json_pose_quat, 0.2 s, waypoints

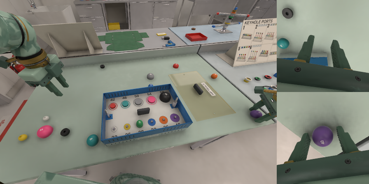R 500 -525 17, -1 -1 -100, 98 -18 -1, 56. L 411 353 162, 1 0 -100, 100 8 1, 36. Base. Camera 192 11 456, 64 9 -76, 14 -99 0
{"right": {"position": [0.500, -0.525, 0.017], "rotation": [0.000, -0.768, -0.641, 0.007], "gripper": 0.056}, "left": {"position": [0.411, 0.353, 0.162], "rotation": [0.004, 0.679, 0.734, 0.002], "gripper": 0.036}, "base": [0.000, 0.000, 0.000]}

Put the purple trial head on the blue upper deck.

{"right": {"position": [0.499, -0.521, 0.021], "rotation": [-0.005, -0.767, -0.641, 0.006], "gripper": 0.028}, "left": {"position": [0.412, 0.352, 0.161], "rotation": [0.003, 0.677, 0.736, 0.003], "gripper": 0.035}, "base": [0.000, 0.000, -0.001]}
